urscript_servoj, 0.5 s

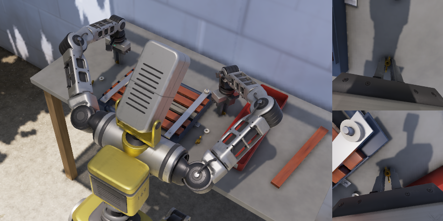R joints 119 21 -125 84 -59 72 -12, 496 -113 833, 0 0 -100, 88 -47 0, 16. L joints -56 134 34 63 125 -76 -2, 519 439 834, 0 0 -100, 5 100 0, 16. Torso joints 238. Base. Camera -589 -440 1992, 60 33 -73, 52 -85 4
servoj([2.0767, 0.3682, -2.1736, 1.4653, -1.0320, 1.2633, -0.2110]) # right
rq_move(218) # right
servoj([-0.9705, 2.3383, 0.5877, 1.1070, 2.1806, -1.3332, -0.0277]) # left
rq_move(218) # left
set_torso([0.238])
set_base([0.000, 0.000, 0.0000])

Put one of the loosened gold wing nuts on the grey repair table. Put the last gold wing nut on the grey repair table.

rq_move(162) # right
rq_move(162) # left
set_base([0.000, 0.000, -0.0001])
